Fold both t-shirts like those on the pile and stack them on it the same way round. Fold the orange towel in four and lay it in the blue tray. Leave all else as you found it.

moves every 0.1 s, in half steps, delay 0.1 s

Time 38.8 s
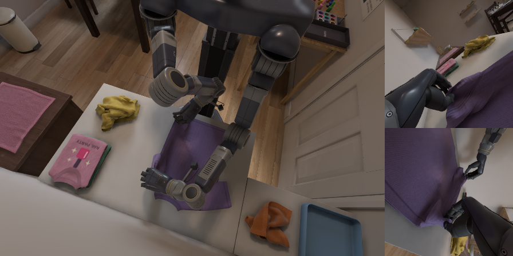C566 R499699352439576523465500406000t516542623i521558625m504556625r488552622l472554609e491611332 L471696281460590517583544464003t516459622i521441625m504443625r488446622l472444609e560670319

R526494496502498509500 L533488492504490510500
R526496496503498506500 L531492493504490510500
R522498494504498507500 L530494491504490510500
R520500495502498509500 L530498491505488512500
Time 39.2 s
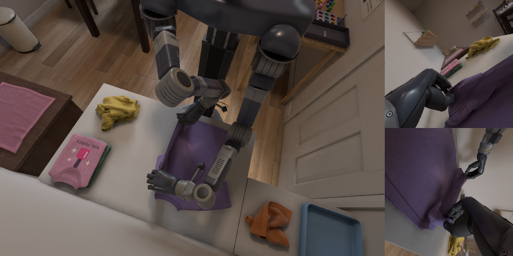C566 R504698351434572523467500406000t516542623i521558625m504556625r488552622l472554609e496613333 L478694279452586516582551472003t516459622i521441625m504443625r488446622l472444609e564674323

R521500497502500509500 L530500491504488513500
R523502498502500509500 L530504494504488513500
R521504497504500507500e529506508 L530506494504488513500
R521504497504500507500 L529506493504488513500
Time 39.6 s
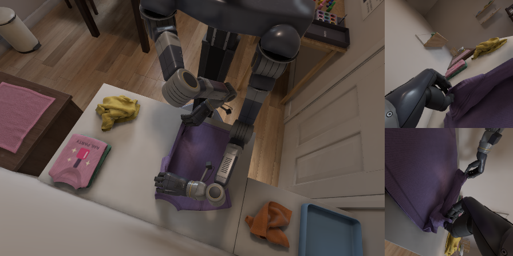C566 R508698350430567525467500406000t516542623i521558625m504556625r488552622l472554609e502615335 L484694277443581514578559481003t516459622i521441625m504443625r488446622l472444609e568679329

R521502497501500507500 L529508493502488514500
R521504497501500507500 L529510493501490513500
R521508497502500509500 L527514491501492510500
R519510497502500509500 L523516493502492509500
